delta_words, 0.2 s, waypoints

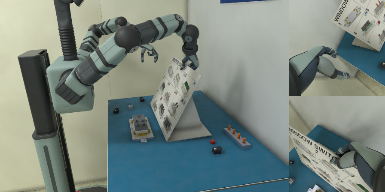R 165 270 1056, -52 73 44, 85 48 21, 0, tips 13 31 104, 18 42 105, 3 42 105, -11 41 103. L 11 289 1383, 0 100 0, -98 0 20, 64, tips 12 -1 105, 20 -77 105, 5 -77 105, -8 -33 56. Base. Camera 517, -2 35 94, 100 6 0

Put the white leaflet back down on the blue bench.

R left 1 tipaway 0 open 1t500500500i499502500m500502500r500502500 L left 1 tipaway 0 open 1t500500500i500500500m500500500r500500500
